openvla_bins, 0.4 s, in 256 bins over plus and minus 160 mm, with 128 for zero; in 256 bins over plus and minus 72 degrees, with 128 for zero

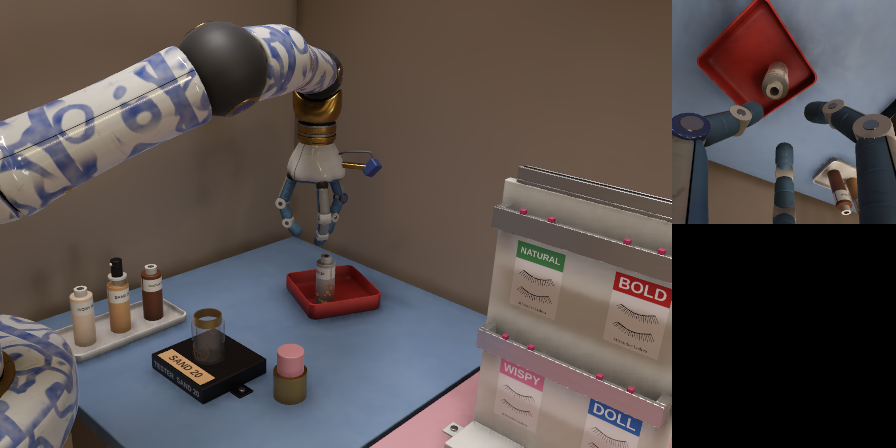R -34 10 1112, -3 93 36, -69 24 -68, 42, tips 0 -29 146, 25 15 146, -25 15 146. Base. Camera 543, 4 -93 -35

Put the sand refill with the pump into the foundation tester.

61 128 103 128 139 133 77 128 128 128 128 128 128 128 128 128 128 128 128
